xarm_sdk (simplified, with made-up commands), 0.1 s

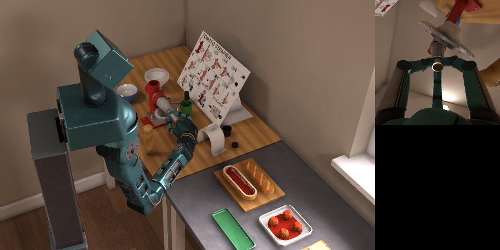R 383 468 1029, -17 98 1, -98 -17 0, 19, tips 0 -17 150, 16 9 150, -16 9 150. Base. Camera -74 -1141 2335, 24 74 -63, 95 -31 0
arm.set_servo_cartesian([383.3, 468.1, 1029.0, 4.7, 89.2, 104.7])
arm.set_gripper_position(109)
arm.move_thumb(0.0, -16.9, 150.2)
arm.move_index(15.6, 9.0, 150.4)
arm.move_middle(-16.0, 9.3, 150.3)
base.move(0.0, 0.0, 0.0)

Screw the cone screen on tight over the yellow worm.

arm.set_servo_cartesian([383.2, 468.5, 1029.7, 15.6, 89.0, 115.6])
arm.set_gripper_position(182)
arm.move_thumb(-1.0, 17.9, 124.5)
arm.move_index(-24.5, -13.0, 115.4)
arm.move_middle(23.0, -15.7, 113.3)
